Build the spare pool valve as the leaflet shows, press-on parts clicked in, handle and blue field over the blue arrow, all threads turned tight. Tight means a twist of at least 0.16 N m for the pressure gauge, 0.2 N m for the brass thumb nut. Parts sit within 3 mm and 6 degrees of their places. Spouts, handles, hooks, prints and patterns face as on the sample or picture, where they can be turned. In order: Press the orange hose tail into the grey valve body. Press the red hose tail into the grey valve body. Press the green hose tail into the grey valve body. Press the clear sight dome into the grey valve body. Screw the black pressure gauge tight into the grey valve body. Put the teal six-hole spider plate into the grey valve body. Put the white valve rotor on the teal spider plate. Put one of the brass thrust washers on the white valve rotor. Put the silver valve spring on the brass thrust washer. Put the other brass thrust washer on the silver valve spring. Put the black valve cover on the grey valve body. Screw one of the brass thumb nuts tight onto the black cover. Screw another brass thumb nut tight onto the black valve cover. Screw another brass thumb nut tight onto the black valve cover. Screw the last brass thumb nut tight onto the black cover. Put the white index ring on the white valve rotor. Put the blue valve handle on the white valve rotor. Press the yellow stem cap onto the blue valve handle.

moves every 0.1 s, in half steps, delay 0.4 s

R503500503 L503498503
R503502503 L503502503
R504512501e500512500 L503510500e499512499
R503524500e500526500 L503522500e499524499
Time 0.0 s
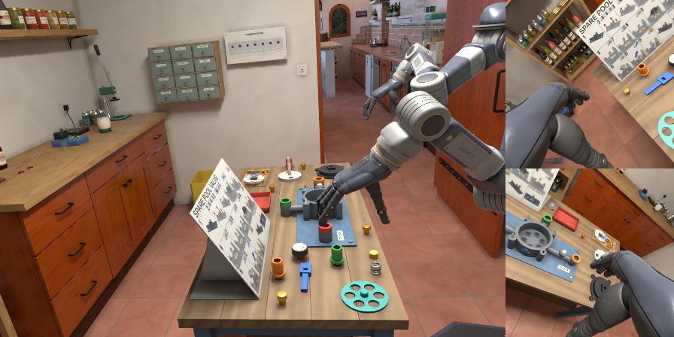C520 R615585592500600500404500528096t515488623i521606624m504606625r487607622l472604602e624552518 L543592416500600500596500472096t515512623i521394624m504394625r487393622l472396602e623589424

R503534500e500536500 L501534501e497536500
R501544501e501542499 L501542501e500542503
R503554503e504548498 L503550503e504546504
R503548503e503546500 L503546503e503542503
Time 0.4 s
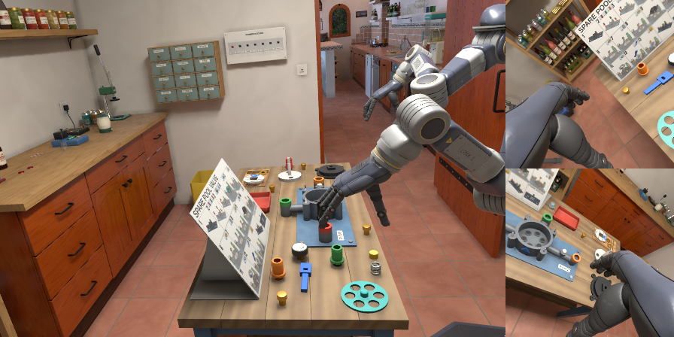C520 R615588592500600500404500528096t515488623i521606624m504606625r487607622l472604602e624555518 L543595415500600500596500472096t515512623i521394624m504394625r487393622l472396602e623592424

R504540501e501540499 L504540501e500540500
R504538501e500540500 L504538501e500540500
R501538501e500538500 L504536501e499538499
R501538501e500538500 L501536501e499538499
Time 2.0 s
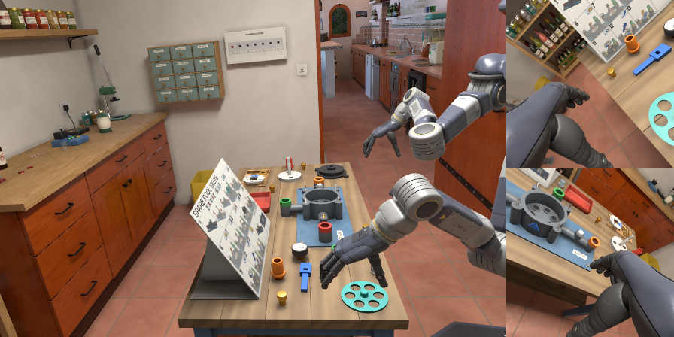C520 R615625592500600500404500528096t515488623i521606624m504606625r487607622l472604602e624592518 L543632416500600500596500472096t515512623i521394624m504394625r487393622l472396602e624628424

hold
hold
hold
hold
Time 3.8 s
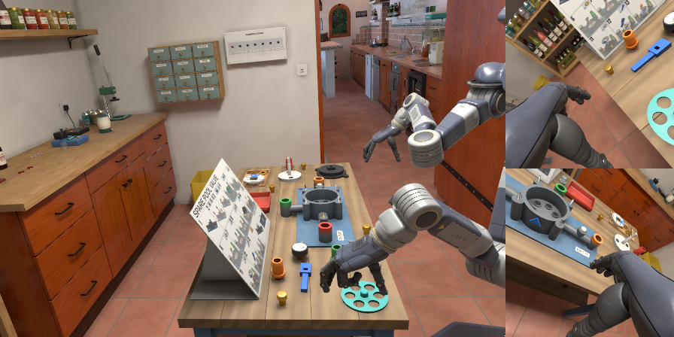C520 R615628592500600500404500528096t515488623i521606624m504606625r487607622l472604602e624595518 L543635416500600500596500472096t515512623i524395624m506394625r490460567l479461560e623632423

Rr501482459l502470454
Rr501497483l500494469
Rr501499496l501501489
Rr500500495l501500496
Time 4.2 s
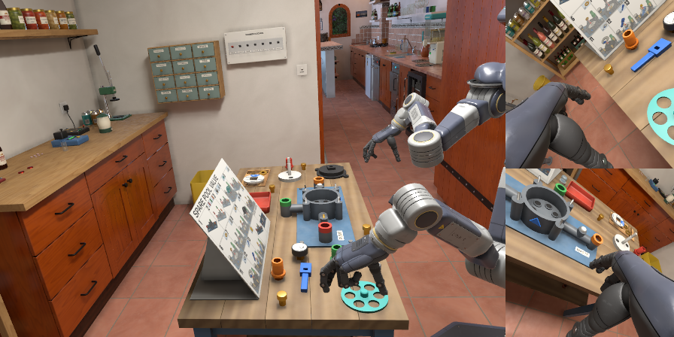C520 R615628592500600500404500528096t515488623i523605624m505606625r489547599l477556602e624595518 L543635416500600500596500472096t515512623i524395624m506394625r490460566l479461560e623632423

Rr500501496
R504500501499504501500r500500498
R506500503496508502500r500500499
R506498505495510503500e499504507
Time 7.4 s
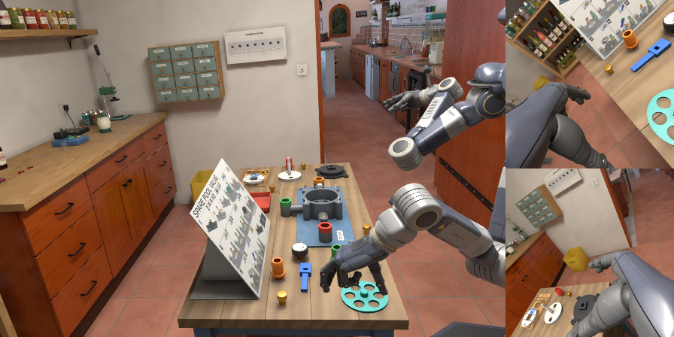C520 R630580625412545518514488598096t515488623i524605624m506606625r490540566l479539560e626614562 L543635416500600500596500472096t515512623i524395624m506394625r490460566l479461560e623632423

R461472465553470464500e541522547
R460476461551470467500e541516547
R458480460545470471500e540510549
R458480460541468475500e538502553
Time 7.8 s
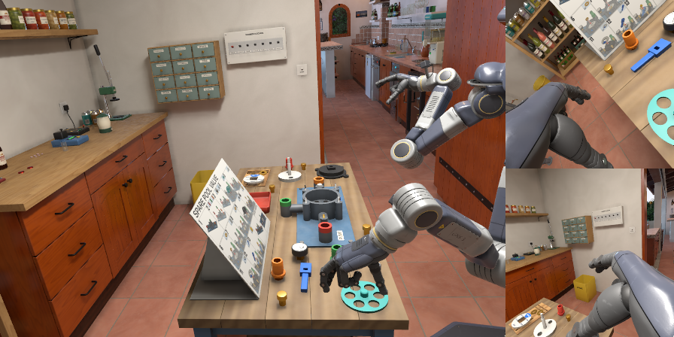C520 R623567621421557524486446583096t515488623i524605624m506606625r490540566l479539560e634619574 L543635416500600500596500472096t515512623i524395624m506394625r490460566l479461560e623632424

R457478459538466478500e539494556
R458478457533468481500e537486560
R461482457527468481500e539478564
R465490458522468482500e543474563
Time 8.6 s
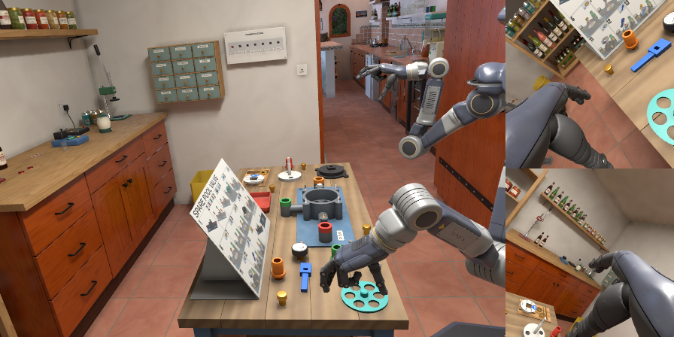C520 R604559603435570529433428521096t515488623i524605624m506606625r490540566l479539560e651616600 L543635416500600500596500472096t515512623i524395624m506394625r490460566l479461560e623632423

R493540483501484472500e553468542
R498548490497488470500e557468538
R504550496493490469500e557468532
R510552498491494471500e554470527
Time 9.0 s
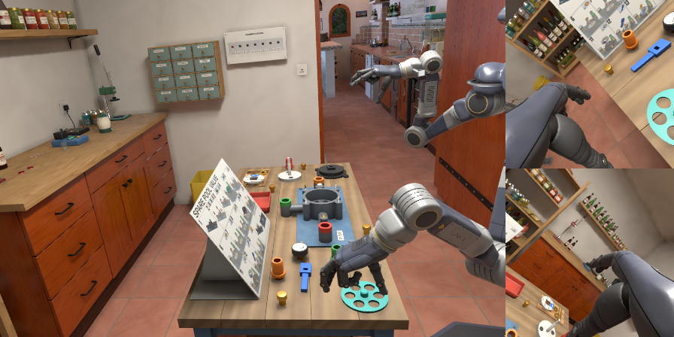C520 R599564595444579524419442502096t515488623i524605624m506606625r490540566l479539560e662608612 L543635416500600500596500472096t515512623i524395624m506394625r490460566l479461560e623632424

R514552502490496472500e554470521
R519548506490498472500e551472518
R520544507490502475500e543474515
R520542507489504477500e540476512
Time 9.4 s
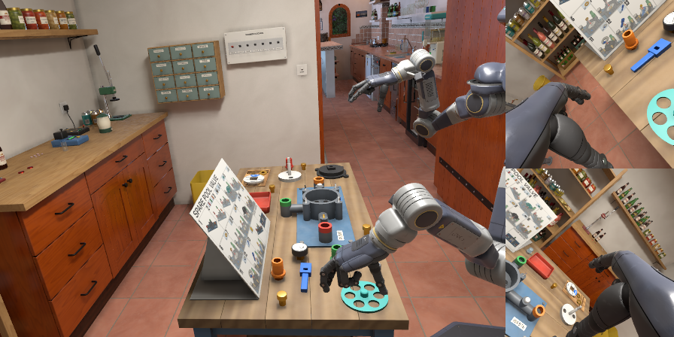C520 R599575593462591518407462495096t515488623i524605624m506606625r490540566l479539560e674601619 L543635416500600500596500472096t515512623i524395624m506394625r490460566l479461560e623632423

R520538507489504479500e537478509
R520532507489504482500e534482507
R520528507489504485500e527484503
R517522505492504488500e521486503
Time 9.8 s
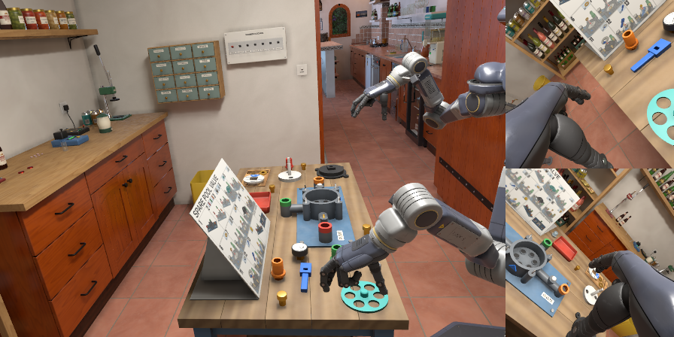C520 R604587594482598510402482498096t515488623i524605624m506606625r490540566l479539560e685595622 L543635416500600500596500472096t515512623i524395624m506394625r490460566l479461560e623632424

R514516505495502490500e517490502
R511512502495502493500e513492501
R509508502497502495500
hold
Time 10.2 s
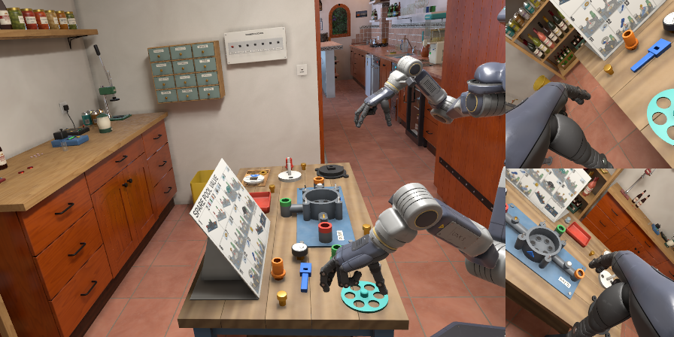C520 R608594596495600503400495502096t515488623i524605624m506606625r490540566l479539560e691592623 L543635416500600500596500472096t515512623i524395624m506394625r490460566l479461560e623632423

hold
hold
hold
hold
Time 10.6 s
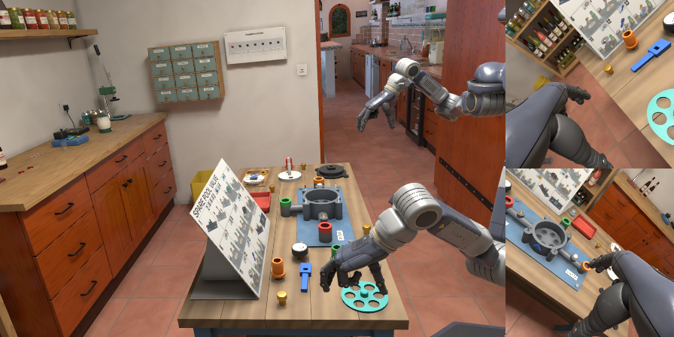C520 R610596596500600500400500503096t515488623i524605624m506606625r490540566l479539560e693590624 L543635416500600500596500472096t515512623i524395624m506394625r490460566l479461560e623632424

R504498498
hold
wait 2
B501497503
B505489512
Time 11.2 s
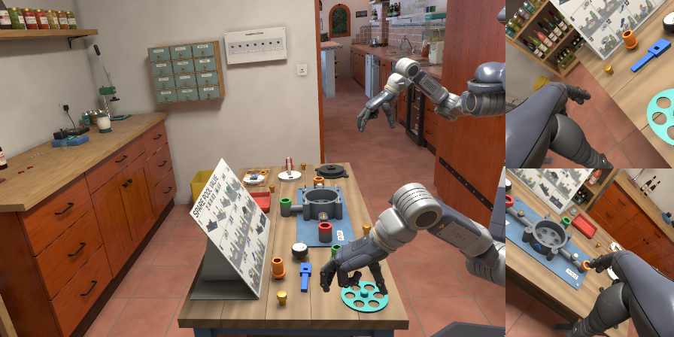C520 R610596596500600500400500503096t515488623i524605624m506606625r490540566l479539560e693590624 L543635416500600500596500472096t515512623i524395624m506394625r490460566l479461560e623632424

B510478524
B515468535
B519459544
B523452552
B526447558
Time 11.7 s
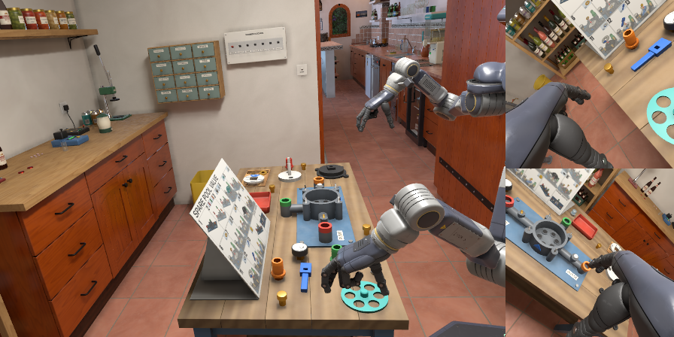C520 R608596596500600501400500501096t515488623i524605624m506606625r490540566l479539560e688590629 L545635414500600500597500474096t515512623i524395624m506394625r490460566l479461560e625632426

B528444562
B529443564
B529444563
B527447560
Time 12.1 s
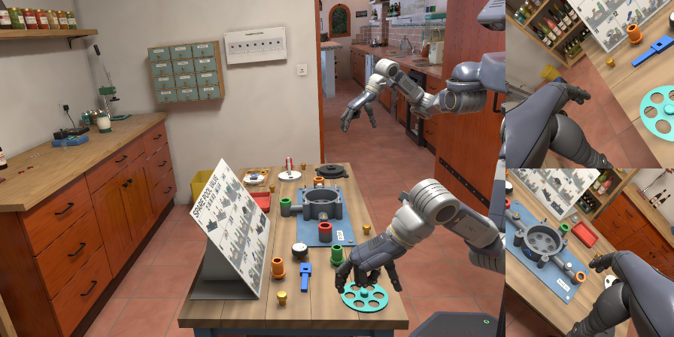C520 R590596605500600500401500486096t515488623i524605624m506606625r490540566l479539560e663590649 L554635416500600500599500488096t515512623i524395624m506394625r490460566l479461560e632632439

B524451555
B521457547
B517465538
B512475528
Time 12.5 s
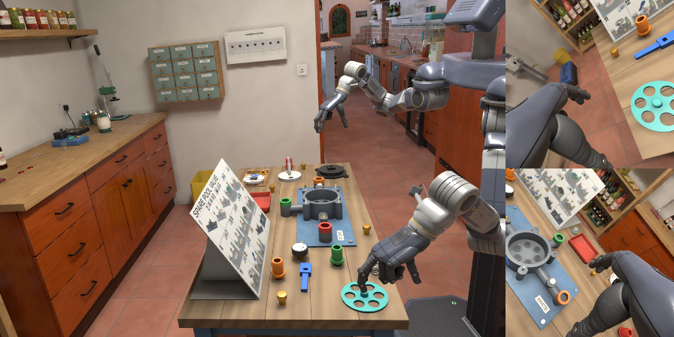C520 R564597611500600500405500467096t515488623i524605624m506606625r490540566l479539560e628590667 L565634418500600500600500508096t515512623i524395624m506394625r490460566l479461560e638632456

R505496494 B506485517
hold
hold
hold
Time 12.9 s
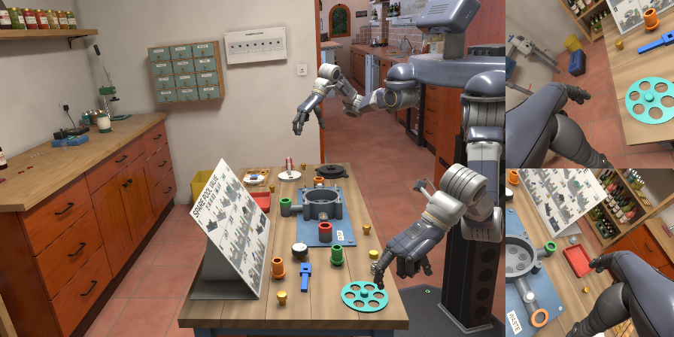C520 R545597612500600500411500455096t515488623i524605624m506606625r490540566l479539560e604590676 L573634422500600500598500521096t515512623i524395624m506394625r490460566l479461560e640632467

hold
hold
hold
hold
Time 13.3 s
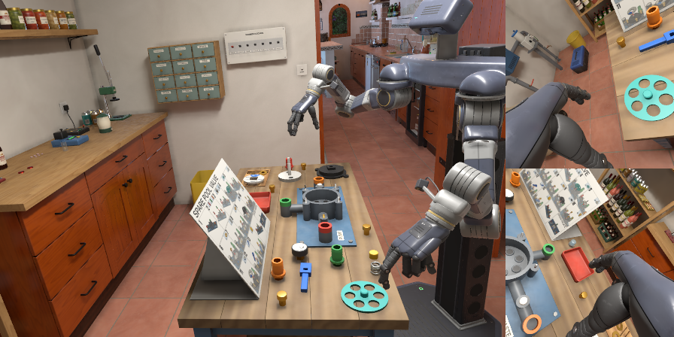C520 R544596611500600500412500453096t515488623i524605624m506606625r490540566l479539560e602590676 L575635421500600500597500523096t515512623i524395624m506394625r490460566l479461560e640632468

hold
R500510521t500502501i500497501m500498500 L484502512t500498501i500503501m500502500
R496526547500502500500t500510501i500487501m500490500 L461504529t500490501i500513501m500510500
R489544576500506500500t500511501i500486501m500488500 L435506549500502500500t500489501i500514501m500512500
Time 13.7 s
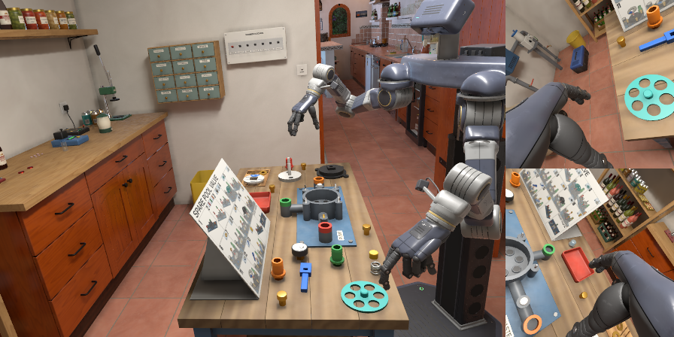C520 R543596611500600500412500453096t515488623i524605624m506606625r490540566l479539560e602590676 L574635422500600500597500523096t515512623i524395624m506394625r490460566l479461560e640632468

R485556594500508500500t500513501i500489500m500488500e567546503 L418506561500504500500t500487501i500511500m500512500
R486560606500510500500t500512500i500490500m500488500 L409506569t500488500i500510500m500512500
R486562608500510500500t500512500i500489500m500488500 L405508571499504501500t500488500i500511500m500512500
R485562607501512501500t500512500i500489500m500488500 L403510569t500488500i500511500m500512500
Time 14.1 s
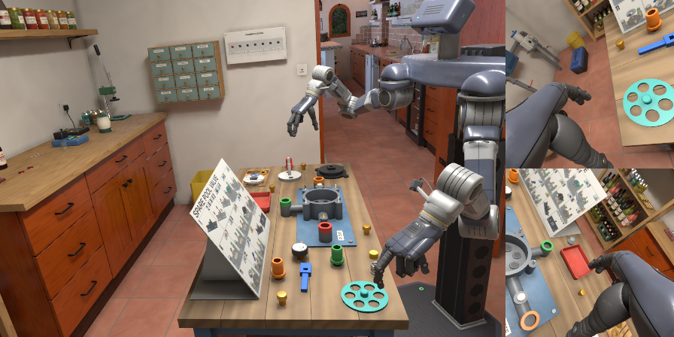C520 R543600618500600500411500454090t515494624i524597626m506600625r490540566l479539560e609597677 L568635426500600500597500523089t515506624i524403626m506400625r490460566l479461560e637632469

R485562607501512501500t500512500i500490500m500488500e542528489 L403510569500504500500t500488500i500510500m500512500
R485562607500510500500i500495500m500495500e534520492 L405508571i500505500m500505500
R486562608501512501500t500502500i500496500m500495500e524518492 L405508571500504503500t500498500i500504500m500505500
R486562608501512501500t500502500e512514492 L405508571500504503500t500498500
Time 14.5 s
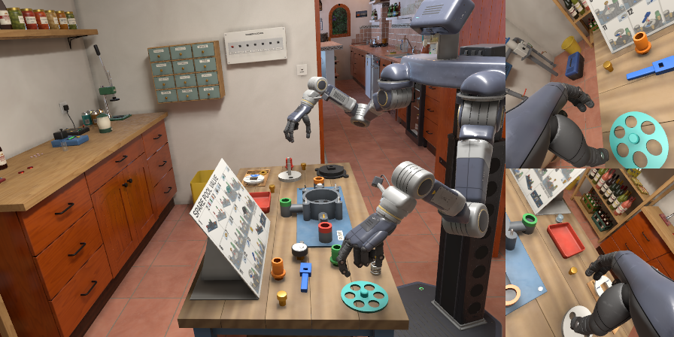C520 R539614641501600500408500461060t515509624i524583626m506585625r490540566l479539560e623607676 L547637441500600500598500520060t515491624i524417626m506415625r490460566l479461560e628630472

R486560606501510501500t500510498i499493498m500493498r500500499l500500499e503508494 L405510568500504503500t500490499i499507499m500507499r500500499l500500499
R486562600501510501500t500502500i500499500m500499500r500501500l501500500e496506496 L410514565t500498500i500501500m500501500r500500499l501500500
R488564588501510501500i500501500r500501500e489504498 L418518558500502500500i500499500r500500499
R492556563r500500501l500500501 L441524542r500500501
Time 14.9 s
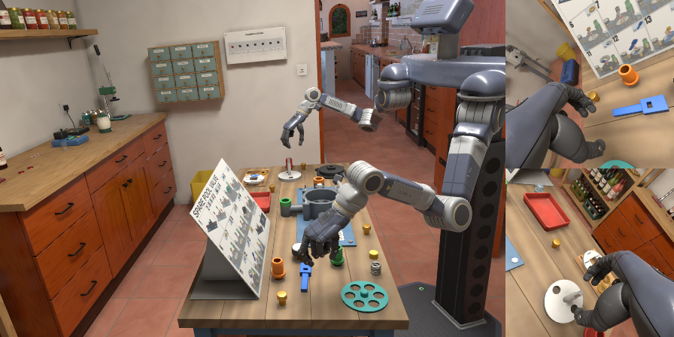C520 R535628665500600500405500470043t515517625i524575626m506576625r490540566l479539560e628611674 L526640456501600500599499517043t515483625i524425626m506424625r490460566l479461560e616624475

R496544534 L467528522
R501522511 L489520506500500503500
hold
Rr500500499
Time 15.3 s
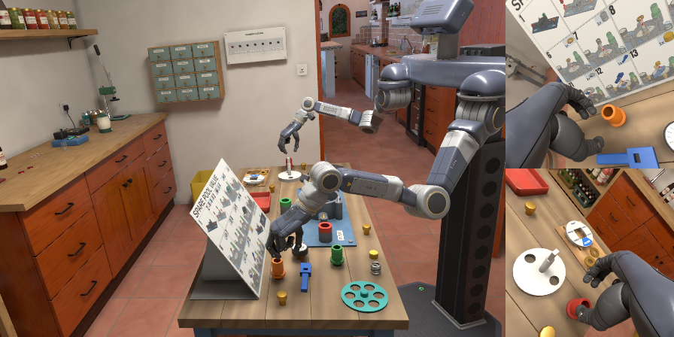C520 R532643687500600500403500476038t515520624i524574625m506574625r490541566l479539559e627612673 L506643470501600500599499515038t515479624i524426626m506426625r490460566l479461560e604617480

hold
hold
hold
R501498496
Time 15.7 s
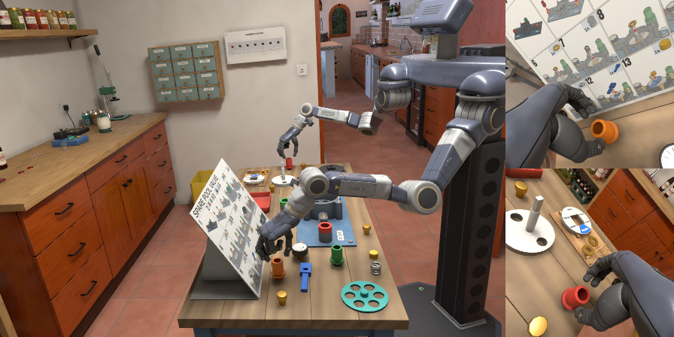C520 R531647689500600500403500476040t515519625i524574625m506574625r490540567l478539560e626613672 L503647472500600500599500515039t515481625i524426626m506426625r490460567l479461560e604617481

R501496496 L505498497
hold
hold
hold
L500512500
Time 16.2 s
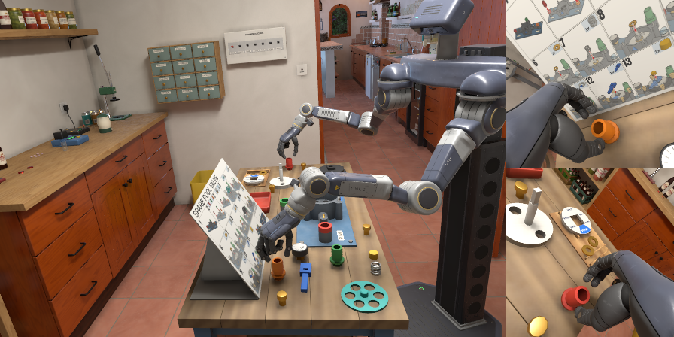C520 R531647689500600500403500476040t515519625i524574625m506574625r490540566l478539560e626613672 L503647472500600500599500515040t515481625i524426626m506426625r490460567l479461560e604617480

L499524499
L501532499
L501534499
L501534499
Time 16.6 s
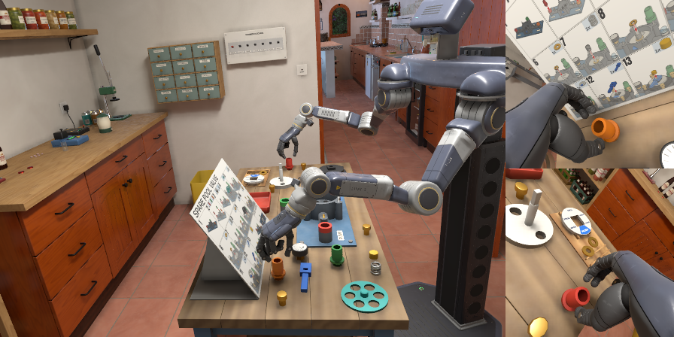C520 R531647689500600500403500476040t515519625i524574625m506574625r490540566l478539560e626613672 L503647472500600500599500515040t515481625i524426626m506426625r490460567l479461560e604617481

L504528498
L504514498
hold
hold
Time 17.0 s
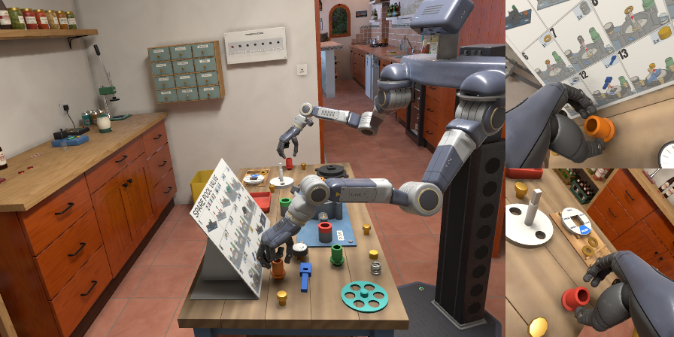C520 R531647689500600500403500476040t515519625i524574625m506574625r490540566l478539560e626613672 L503654472500600500599500515040t515481625i524426626m506426625r490460567l479461560e605619482

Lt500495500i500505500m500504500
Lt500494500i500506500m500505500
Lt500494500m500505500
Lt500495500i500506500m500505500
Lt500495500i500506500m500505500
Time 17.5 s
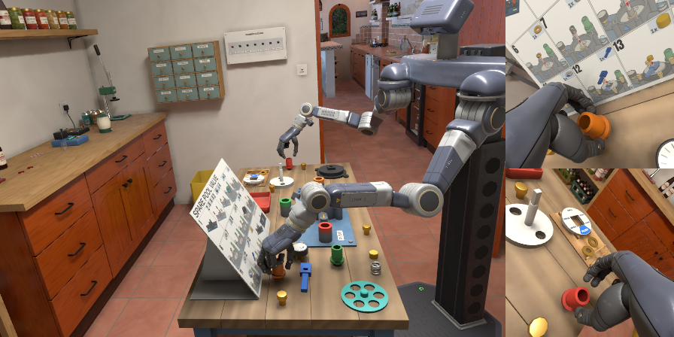C520 R531647689500600500403500476040t515519625i524574625m506574625r490540566l478539560e626613672 L503657472500600500599500515039t515481625i524426626m506426625r490460567l479461560e606619482

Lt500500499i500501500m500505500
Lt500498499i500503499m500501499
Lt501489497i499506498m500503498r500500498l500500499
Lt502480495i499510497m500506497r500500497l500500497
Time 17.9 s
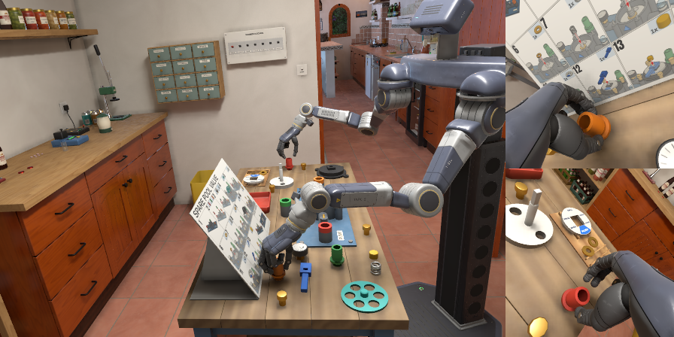C520 R531647689500600500403500476040t515519625i524574625m506574625r490540566l478539560e626613672 L503657472500600500599500515027t515475625i524432626m506432625r490460567l479461560e606619482

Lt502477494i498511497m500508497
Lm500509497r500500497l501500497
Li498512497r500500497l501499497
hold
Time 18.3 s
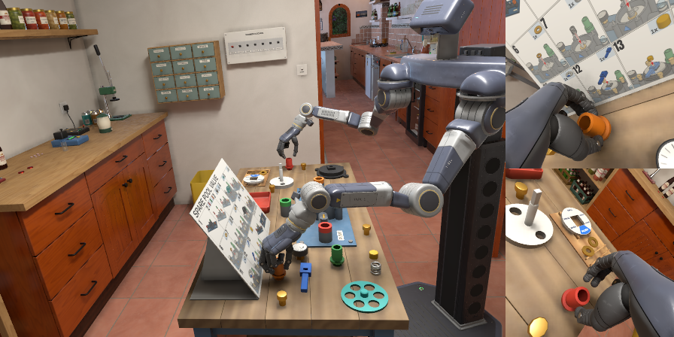C520 R531647689500600500403500476040t515519625i524574625m506574625r490540566l478539560e626613672 L503657472500600500599500515025t515474624i524434626m506434625r490460566l479461559e606619482

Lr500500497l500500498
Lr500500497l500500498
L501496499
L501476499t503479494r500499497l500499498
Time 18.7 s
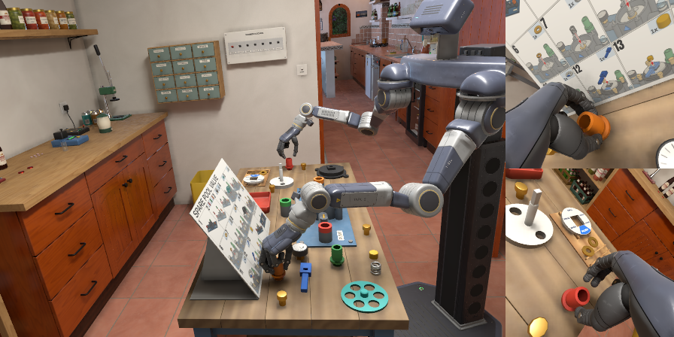C520 R531647689500600500403500476040t515519625i524574625m506574625r490540566l478539560e626613672 L503657472500600500599500515024t515473624i524433626m506434625r490460562l479461555e606619482

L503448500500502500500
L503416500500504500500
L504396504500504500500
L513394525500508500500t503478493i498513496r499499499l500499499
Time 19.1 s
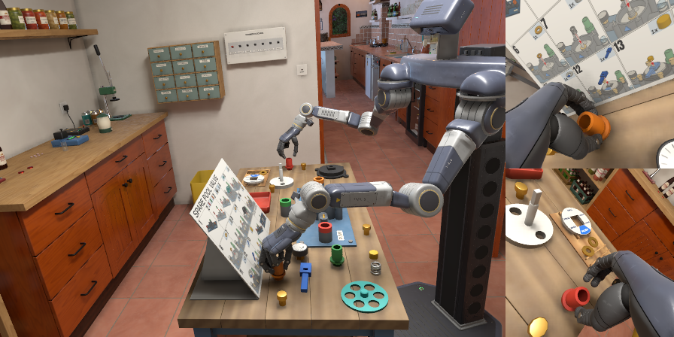C520 R531647689500600500403500476040t515519625i524574625m506574625r490540566l478539560e626613672 L503655472500600500599500515024t515473624i524434626m506434625r490460558l479460553e605619482

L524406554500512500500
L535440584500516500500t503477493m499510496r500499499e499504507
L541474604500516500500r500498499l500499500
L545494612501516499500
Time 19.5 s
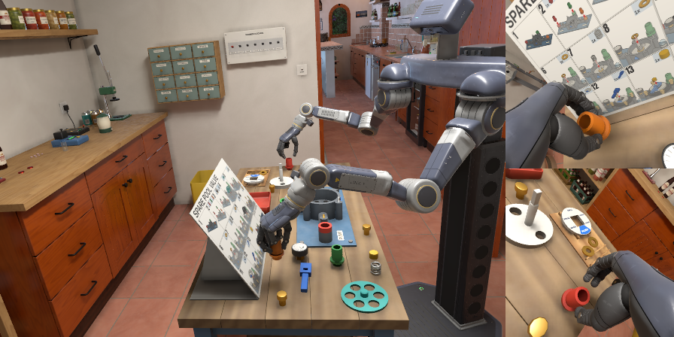C520 R531647689500600500403500476040t515519625i524574625m506574625r490540566l478539560e626613672 L504635474500600500599500511024t515473624i524434626m506434625r490459557l479459552e602614480

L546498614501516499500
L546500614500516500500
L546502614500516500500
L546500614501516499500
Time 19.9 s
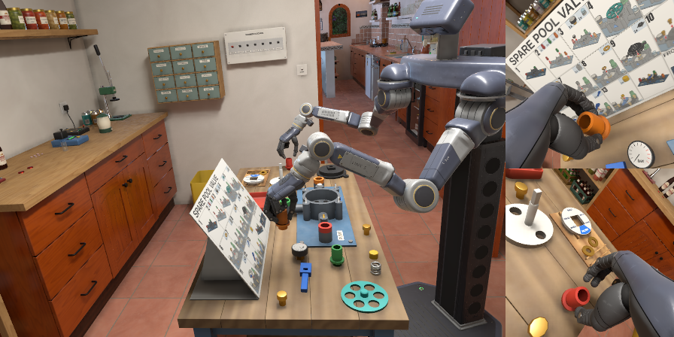C520 R531647689500600500403500476040t515519625i524574625m506574625r490540566l478539560e626613672 L512627496499600500600501499023t515473624i524434626m505434625r490457556l478458551e603617484

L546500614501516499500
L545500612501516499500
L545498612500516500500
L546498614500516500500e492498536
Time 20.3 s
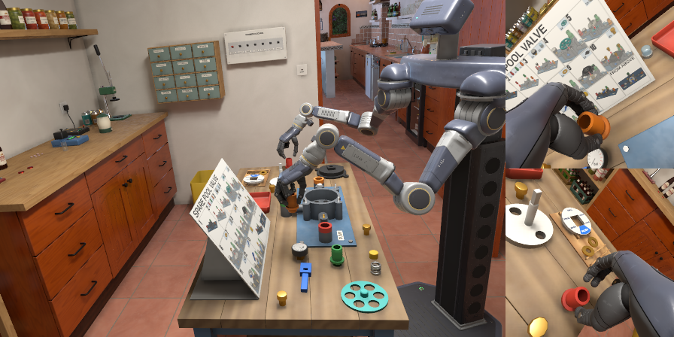C520 R531647689500600500403500476040t515519625i524574625m506574625r490540566l478539560e626613672 L522627521499600499599500487023t515473624i524434626m505434625r490457556l478458551e604622491

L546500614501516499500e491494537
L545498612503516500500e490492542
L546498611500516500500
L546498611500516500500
